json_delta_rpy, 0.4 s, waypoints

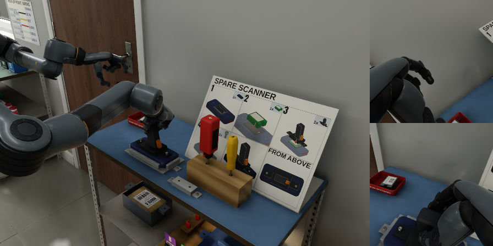R 608 -71 115, -19 39 -90, 90 44 0, 24, tips 17 23 123, 25 64 125, 6 63 125, -14 43 56. L 545 146 234, 49 -9 -87, -86 -20 -47, 41, tips 17 -7 117, 27 -85 119, 6 -43 75, -13 -40 67. Base. Camera 347 -958 610, 35 82 -46, 92 -39 0

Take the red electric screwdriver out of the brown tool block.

{"right": {"position": {"x": -0.3, "y": -0.2, "z": -0.5}, "rotation": {"roll": 0.0, "pitch": 0.1, "yaw": 0.0}, "grip": 0.41, "thumb": {"thumb_x": 0.1, "thumb_y": -8.7, "thumb_z": 0.2}, "index": {"index_x": 1.1, "index_y": 11.0, "index_z": 0.1}, "middle": {"middle_x": 0.0, "middle_y": 11.6, "middle_z": 0.2}, "ring": {"ring_x": 0.0, "ring_y": -1.0, "ring_z": 3.5}}, "left": {"position": {"x": 0.0, "y": -0.1, "z": 0.0}, "thumb": {"thumb_x": -0.1, "thumb_y": 0.0, "thumb_z": -0.1}, "index": {"index_x": 0.3, "index_y": -0.6, "index_z": 0.8}, "middle": {"middle_x": 0.0, "middle_y": 0.2, "middle_z": 0.1}, "ring": {"ring_x": -0.2, "ring_y": 0.0, "ring_z": 0.1}}}
